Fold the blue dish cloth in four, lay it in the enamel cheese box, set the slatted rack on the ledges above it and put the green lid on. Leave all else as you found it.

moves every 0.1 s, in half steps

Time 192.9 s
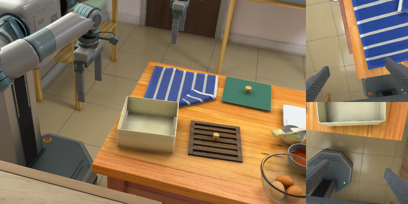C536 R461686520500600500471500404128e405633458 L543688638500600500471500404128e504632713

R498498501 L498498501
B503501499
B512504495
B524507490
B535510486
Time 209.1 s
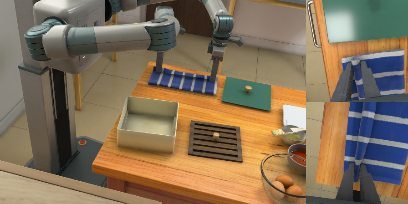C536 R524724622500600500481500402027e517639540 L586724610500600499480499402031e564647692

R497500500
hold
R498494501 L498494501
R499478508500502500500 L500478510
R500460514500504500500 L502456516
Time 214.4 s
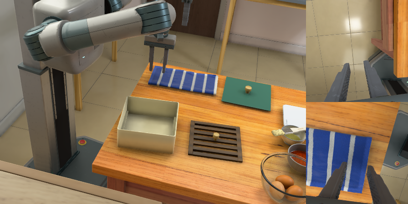C536 R522720613500600500402500519047e511622534 L555691680500600500480500402032e521652753

R497518500
R496528501
R498530501
R498530501
R498528501500502500500e508512511
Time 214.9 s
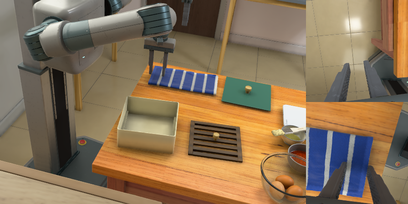C536 R522725613500600500402500519047e512625535 L555691680500600500480500402032e521652753

R497520500e505508511
R497508500500502500490e502502506
R497502500500500500490e502504503
R498502501500500500490e502506503 L499498498
R498502501500500500490
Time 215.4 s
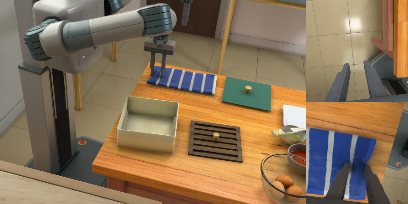C536 R522727614500600500402500520033e512625537 L555691680500600500480500402032e521652753

R497502500500500500490
R496502501500500500490
R494502499500500500490
R494502499500500500491
R496502498500500500492
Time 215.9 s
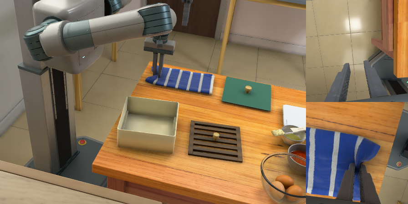C536 R522727614500600500402500520011e512625537 L555691680500600500480500402032e521652753

R497502500500500500494
R497504500500500500495
R497504500500500500495
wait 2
R508484497
R520464493
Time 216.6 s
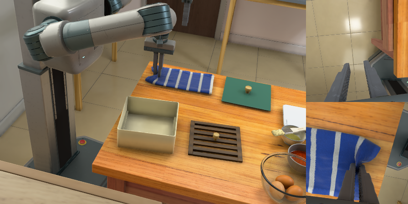C536 R523726614500600500402500520008e512625537 L555691680500600500480500402032e521652753

R542446487
R560436485
R575438481
R584446480
R592458477
